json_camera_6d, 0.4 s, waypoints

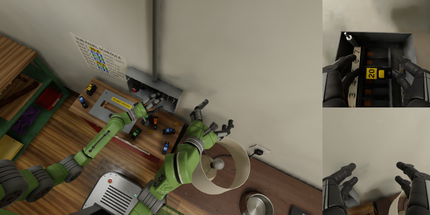R 190 27 641, 57 -54 62, 75 65 -13, 90, tips 18 -53 146, 18 53 147, -18 53 147, -18 -53 147. L -8 -35 972, 86 -45 23, -4 38 92, 90, tips 18 53 147, 18 -53 147, -18 -43 147, -18 43 147. Base. Camera 1972, 4 -39 -92
{"right": {"position": [0.190, 0.027, 0.641], "rotation": [0.329, -0.537, -0.777, 0.751, 0.647, -0.129], "gripper": 0.090, "thumb": [0.018, -0.053, 0.146], "index": [0.018, 0.053, 0.147], "middle": [-0.018, 0.053, 0.147], "ring": [-0.018, -0.053, 0.147]}, "left": {"position": [-0.008, -0.035, 0.972], "rotation": [0.505, 0.804, -0.313, -0.041, 0.385, 0.922], "gripper": 0.090, "thumb": [0.018, 0.053, 0.147], "index": [0.018, -0.053, 0.147], "middle": [-0.018, -0.043, 0.147], "ring": [-0.018, 0.043, 0.147]}, "base": [0.000, 0.000, 0.000]}

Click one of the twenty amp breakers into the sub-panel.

{"right": {"position": [0.191, 0.027, 0.641], "rotation": [0.329, -0.537, -0.777, 0.751, 0.647, -0.129], "gripper": 0.091, "thumb": [0.018, -0.053, 0.146], "index": [0.018, 0.054, 0.146], "middle": [-0.018, 0.054, 0.146], "ring": [-0.018, -0.054, 0.146]}, "left": {"position": [-0.011, -0.028, 0.969], "rotation": [0.502, 0.806, -0.314, -0.041, 0.385, 0.922], "gripper": 0.090, "thumb": [0.018, 0.053, 0.146], "index": [0.018, -0.053, 0.147], "middle": [-0.018, -0.032, 0.147], "ring": [-0.018, 0.031, 0.147]}, "base": [0.000, 0.000, 0.000]}
